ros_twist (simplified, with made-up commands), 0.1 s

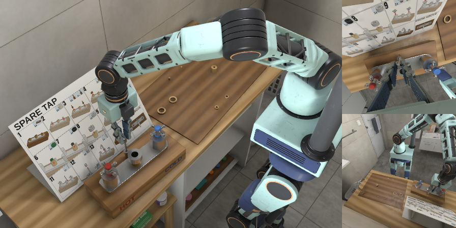R 415 380 174, 0 0 -100, -14 -99 0, 15. Base. Camera -144 858 1126, 40 -51 -76, -79 -61 -1

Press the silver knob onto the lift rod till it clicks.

twist: {linear: {x: 0.000, y: 0.001, z: -0.012}, angular: {x: 0.00, y: 0.00, z: 0.00}}
gripper: {position: 0.007}
cmd_vel: {linear: {x: 0.000, y: 0.000}, angular: {z: 0.00}}
